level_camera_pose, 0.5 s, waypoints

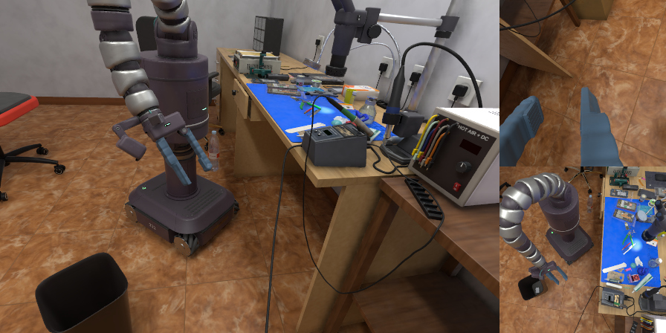R -142 421 604, 55 77 -34, -74 25 -63, 57. Camera 1072, 4 51 86, 100 -8 0
R465605401555577466426525437057

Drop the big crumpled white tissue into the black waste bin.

R492587415570566474445527421057
